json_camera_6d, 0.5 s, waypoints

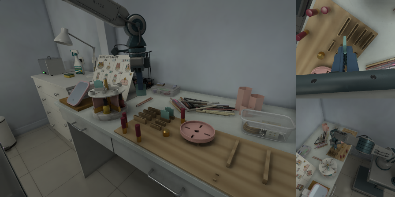R -31 -50 596, 8 92 38, 5 -38 92, 4. Base. Camera 349, -7 -92 -37
{"arm": {"position": [-0.031, -0.050, 0.596], "rotation": [-0.996, 0.055, 0.072, 0.046, -0.381, 0.924], "gripper": 0.004}, "base": [0.000, 0.000, 0.000]}

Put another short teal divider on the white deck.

{"arm": {"position": [-0.135, -0.096, 0.631], "rotation": [-0.635, 0.333, -0.697, -0.769, -0.182, 0.613], "gripper": 0.000}, "base": [0.000, 0.000, 0.000]}
